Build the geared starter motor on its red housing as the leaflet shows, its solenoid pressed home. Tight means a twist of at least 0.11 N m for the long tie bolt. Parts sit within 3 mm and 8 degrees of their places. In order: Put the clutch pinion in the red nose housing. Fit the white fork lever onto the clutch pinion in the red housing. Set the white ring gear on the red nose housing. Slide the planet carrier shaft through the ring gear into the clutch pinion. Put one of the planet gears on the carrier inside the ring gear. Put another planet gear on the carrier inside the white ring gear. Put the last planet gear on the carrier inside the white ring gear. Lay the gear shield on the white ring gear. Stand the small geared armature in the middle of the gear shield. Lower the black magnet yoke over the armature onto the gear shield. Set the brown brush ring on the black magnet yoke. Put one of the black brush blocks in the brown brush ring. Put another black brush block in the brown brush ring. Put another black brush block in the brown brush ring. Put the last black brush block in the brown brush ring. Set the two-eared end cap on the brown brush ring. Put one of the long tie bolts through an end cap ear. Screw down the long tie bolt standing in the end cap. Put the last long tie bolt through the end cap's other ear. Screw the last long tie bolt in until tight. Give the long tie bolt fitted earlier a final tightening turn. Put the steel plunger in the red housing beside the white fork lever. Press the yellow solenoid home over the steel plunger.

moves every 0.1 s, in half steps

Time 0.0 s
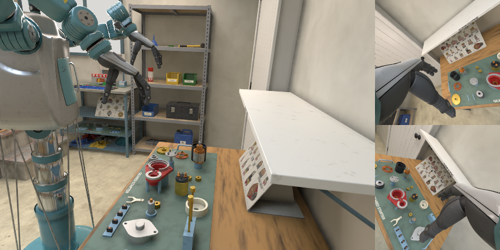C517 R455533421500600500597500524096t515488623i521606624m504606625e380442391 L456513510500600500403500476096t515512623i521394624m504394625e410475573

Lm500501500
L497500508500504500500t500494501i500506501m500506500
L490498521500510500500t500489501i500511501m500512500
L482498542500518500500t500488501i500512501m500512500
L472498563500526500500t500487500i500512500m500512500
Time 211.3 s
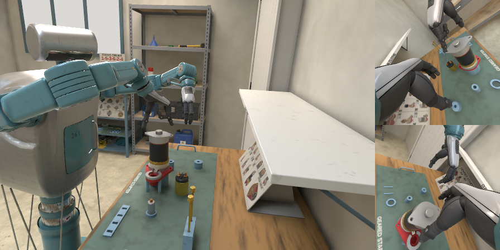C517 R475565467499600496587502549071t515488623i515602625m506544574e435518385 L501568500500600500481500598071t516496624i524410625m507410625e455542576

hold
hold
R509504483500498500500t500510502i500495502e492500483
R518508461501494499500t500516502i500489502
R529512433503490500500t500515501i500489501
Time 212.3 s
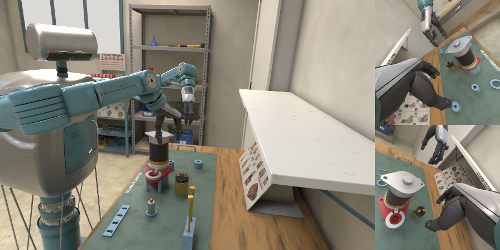C517 R488570439500600498579501562033t515514625i515581626m506544574e426529366 L501568500501600500481500598071t516496624i524410625m507410625e455542576

R545520400500486500500t500508500i500488500e474528467
R544520399501484501500t500509500i500489500
R544518399501484499500t500504500i500494500
R545522400500486500500t500504500i500496500
R547520402500486500500t500503499i500496499
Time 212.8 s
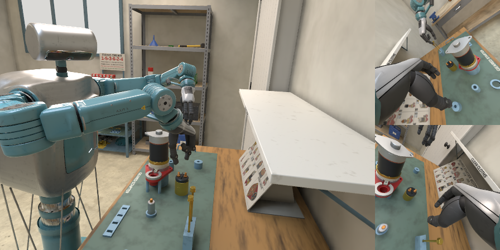C517 R500575412500600500570500571017t515524625i515568626m506543574e422537361 L501568500501600500481500598071t516496624i524410625m507410625e455542576

R541518407500486500500t501507498i501492498m500500498
R531514425500488500500t500502500i499500500m500500501
R522510448499492499500m500500501
R513504473499496499500i499504501
Rt500499500i500501500
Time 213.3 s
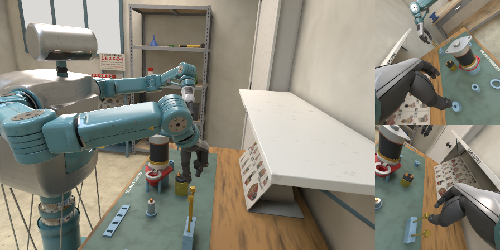C517 R507579395500600501563500577013t515527625i515567625m506543574e425541363 L501568500501600500481500598071t516496624i524410625m507410625e455542576

R500500500
hold
hold
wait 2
R500512500500498500500
R501526499
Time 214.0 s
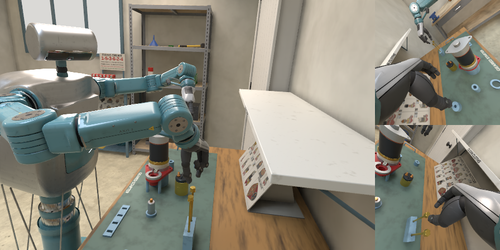C517 R507579395500600500563500578013t515527624i515567625m506543574e425542363 L501568500501600500481500598071t516496624i524410625m507410625e455542576

R500534497e499508496
R499532499
R499526499
R500520500
R500510500
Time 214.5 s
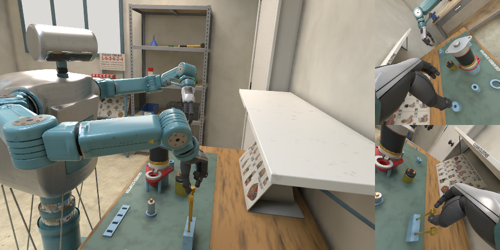C517 R507587395500600500563500578013t515527624i515567625m506543574e424544362 L501568500500600500481500598071t516496624i524410625m507410625e455542576

hold
hold
Rt500505500i500495500
hold
Rt500505500i500495500
Rt500505500i501495500
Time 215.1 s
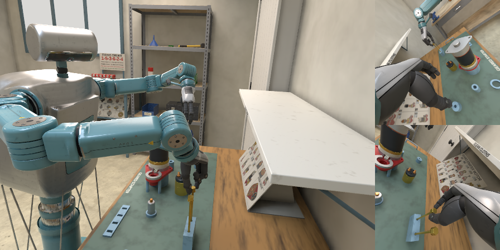C517 R507587395500600500563500578007t515531624i515562625m506543574e424544362 L501568500500600500481500598071t516496624i524410625m507410625e455542576

Rt500504500i501495500
Rt500504500i501495500
Rt500503499i500497499
Rt501508497i501493497m500500498
Rt501512495i502488495m500500497
